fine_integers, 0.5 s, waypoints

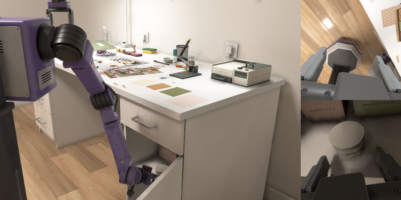R 312 -513 346, 71 -50 -50, -58 -82 0, 94. L 573 -15 999, 0 0 -100, 0 -100 0, 94. Camera -826 -598 1124, 94 9 -33, 10 -99 0
31229,-51253,34604,23724,-7480,13614,9400,57348,-1492,99871,-31411,-8,-6,9400

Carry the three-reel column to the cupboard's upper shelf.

22728,-45292,37591,23689,-7512,13724,9400,57349,-1482,99871,-31417,-9,-8,9400
